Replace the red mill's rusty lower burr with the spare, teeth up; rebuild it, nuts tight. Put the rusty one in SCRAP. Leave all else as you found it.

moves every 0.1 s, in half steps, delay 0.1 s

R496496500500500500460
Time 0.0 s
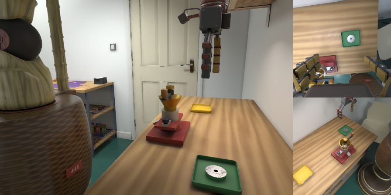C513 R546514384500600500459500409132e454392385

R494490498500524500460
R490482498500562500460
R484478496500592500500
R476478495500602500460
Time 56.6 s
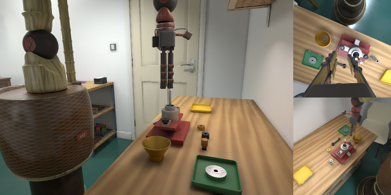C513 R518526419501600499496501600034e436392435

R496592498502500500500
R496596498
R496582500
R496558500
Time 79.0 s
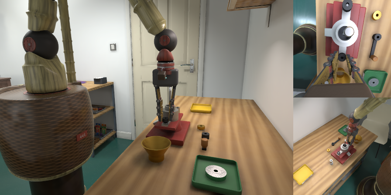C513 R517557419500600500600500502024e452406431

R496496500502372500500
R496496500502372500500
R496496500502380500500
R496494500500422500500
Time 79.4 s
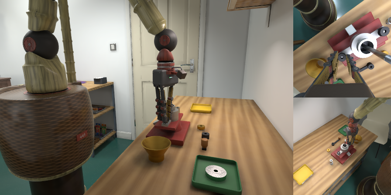C513 R517557419500600500561500579024e452406431

R496490500500466500500
hold
hold
hold
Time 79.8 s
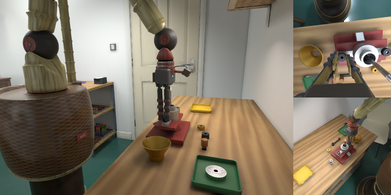C513 R517556419500600500540500592024e452405431

R498486500
R496472500
R496456500
R500450498500506498500
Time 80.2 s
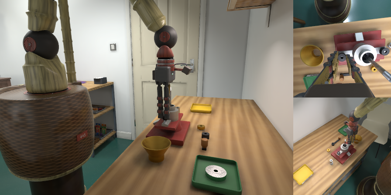C513 R517552419500600500540500592024e449403432

R516462492500528500500
R532482485500554500500
R550502479500582502500
R561512475500600500500
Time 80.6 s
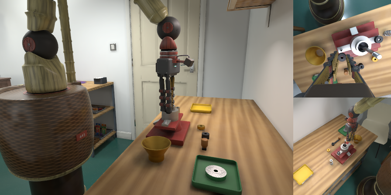C513 R523547417500600500569500573024e451403431

R565518475500608498500
R563520475500608498500
R563522475500608498500
R563522475498610498500
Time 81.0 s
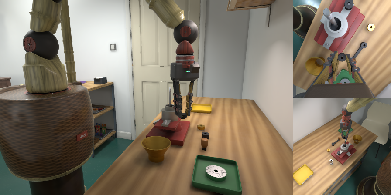C513 R538553411500600501600500496024e461411428

R561526475498610498500
R561526475498610498500
R561528475500610498500
R559530475500610498500
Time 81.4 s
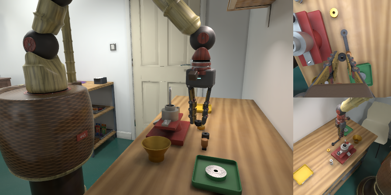C513 R551559406500600500569500428024e471421425

R559532477500610498500
R557536477500610498500
R552538479500608498500
R546540481500602498500
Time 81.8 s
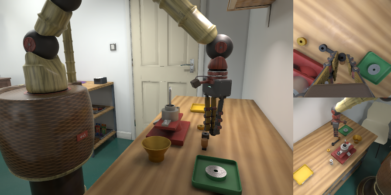C513 R562566403500600500509500400024e480433422

R530536487500582498500
R516528492500558498500
R504512498500530498500
hold
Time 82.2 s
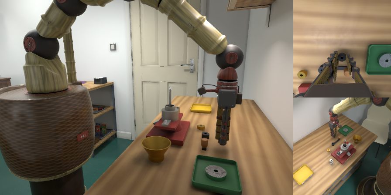C513 R567572401501600500466501406024e484440420

R496496500500502500500
hold
hold
R498510500
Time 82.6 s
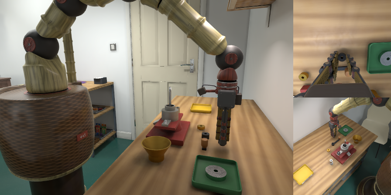C513 R567572401500600500465500406024e484440420

R498520502
R496524502
R498514500500500498510
R498506498
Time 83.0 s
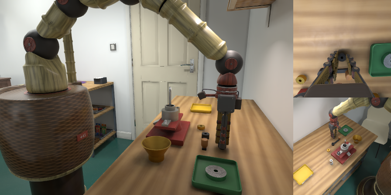C513 R567577401500600500465500406024e485443420

hold
hold
R498498500
hold
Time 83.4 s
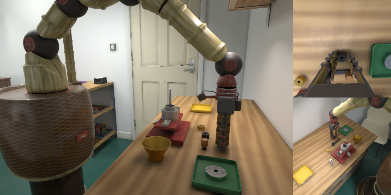C513 R567578401501600500465501406035e485443420

hold
hold
hold
R498470498
R496444502500506500500
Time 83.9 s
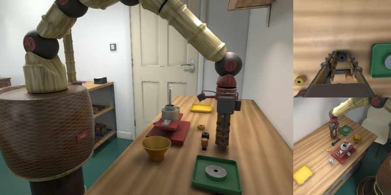C513 R567577401500600500465501406035e485442420

R490414514500540500500
R473410531500578502500
R461414551500600500500
R450428567500608500500
